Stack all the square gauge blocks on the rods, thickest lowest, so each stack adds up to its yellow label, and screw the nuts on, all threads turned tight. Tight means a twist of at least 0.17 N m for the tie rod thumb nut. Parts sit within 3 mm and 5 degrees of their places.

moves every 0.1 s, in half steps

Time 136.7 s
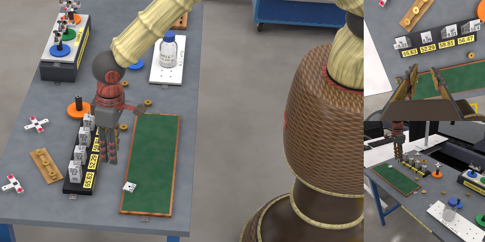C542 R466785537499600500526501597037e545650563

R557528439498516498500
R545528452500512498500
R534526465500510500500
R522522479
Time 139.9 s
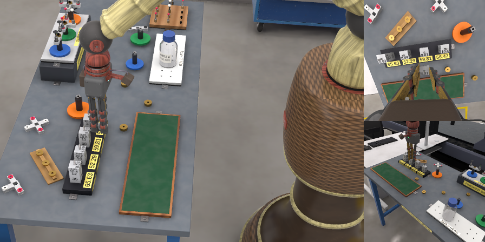C542 R454778564500600499516501599027e541650577

R451476588500486502500
R457484580500488500500
R466494564500490500500
R476506550500492500500
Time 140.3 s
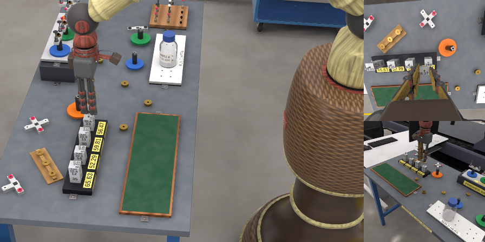C542 R445777579501600498508502600027e536654585

R486512529
R493512516500498502500
hold
hold
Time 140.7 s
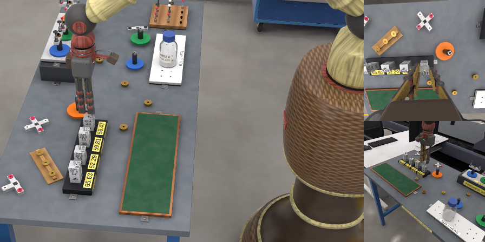C542 R443779582500600499506501600027e535657587

hold
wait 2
R502498502
R502500502
R502502502
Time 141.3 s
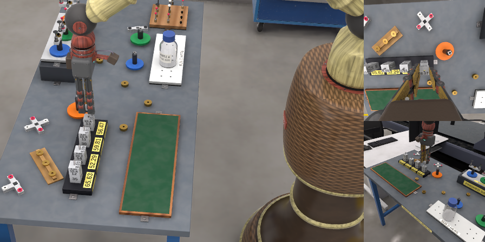C542 R443779582500600499506501600027e535657587

R502504502
R502506502
R502508502
R500508502
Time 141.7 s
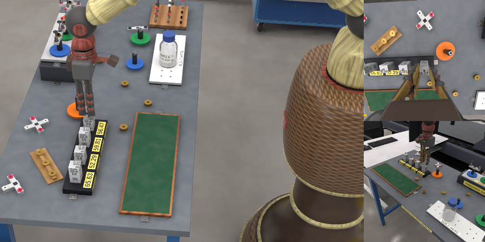C542 R443781582500600499506501600027e534659587

R500506502
R502506502
R502506502
R502508502
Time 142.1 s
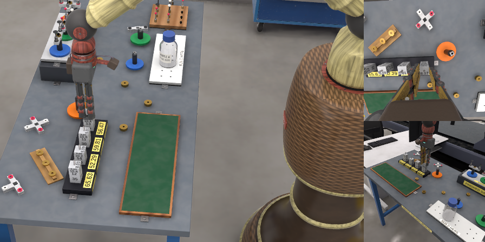C542 R443784582500600499506501600027e534660587

R502508502
R502508502500500500510
R502508502500500500507
R502506502
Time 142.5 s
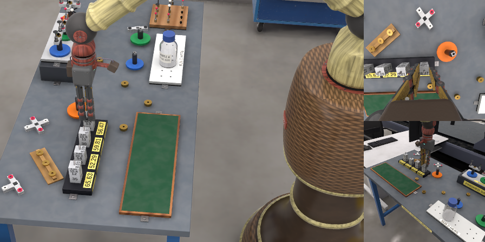C542 R443786582500600499506501600027e533662587

hold
hold
hold
hold
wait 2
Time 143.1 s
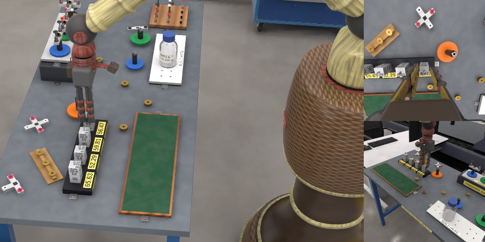C542 R443787582500600499506501600034e533662587

R502478502
R502462508500500502497
R500448539500502502500
R502454577500504500500
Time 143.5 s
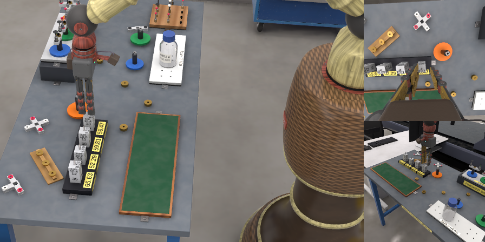C542 R443780586499600499507501600034e534658588

R500472608500506498500
R500494618500508498500
R500510620502508500500
R500512618502508502500
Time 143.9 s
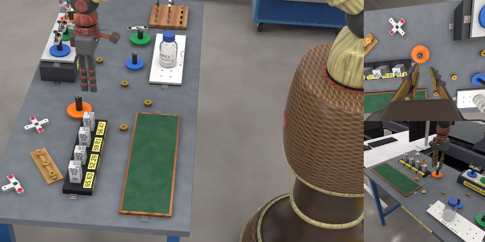C542 R443779610500600499512501599031e534658600

R500516620502508502500
R500518620500508500500
R500522620500508500500
R500522618500508500500
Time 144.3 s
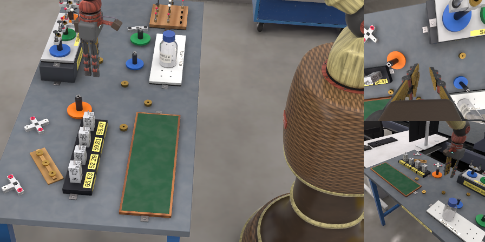C542 R442784634500600499518502598031e533664613

R500522618502508502500
R501524616502508502500
R502526610502508502500
R500528600502508500500
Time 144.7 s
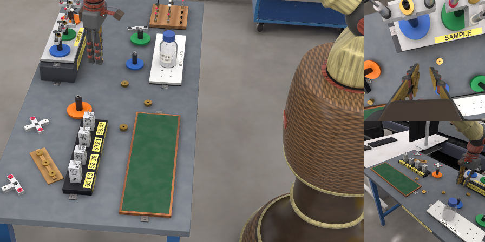C542 R442789658500600499523501597031e532674625

R500528582502506500500
R501526563502504502500
R502520538
R502514518500502502500
